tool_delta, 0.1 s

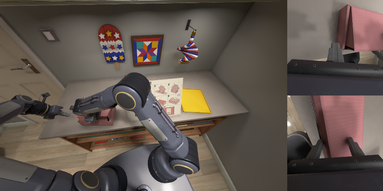R -317 593 319, -13 94 31, 4 -31 95, 65. L -507 575 311, 30 92 25, 95 -31 0, 0. Base. Head -18 50. Camera 701, 0 77 64, 100 0 0

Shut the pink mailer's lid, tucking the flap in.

R498491507519500500505 L500500500 B500500500 E500500
